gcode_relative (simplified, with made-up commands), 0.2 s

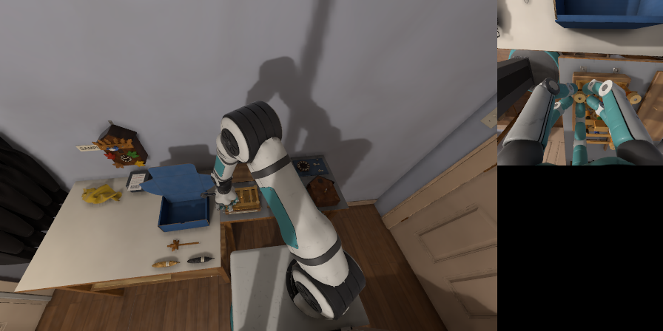R 460 238 966, 0 0 -100, 62 -78 0, 24, tips 0 -20 146, 19 -6 147, 11 16 146, -11 17 147, -19 -6 147. Base. Camera 18 180 1829, 62 -7 -78, -11 -99 0

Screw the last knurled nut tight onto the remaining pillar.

G91 G1 X0.8 Y0.1 Z-0.1 A-0.1 B0.0 C21.7 S22.8
M100 (thumb) 0.0 1.2 0.0
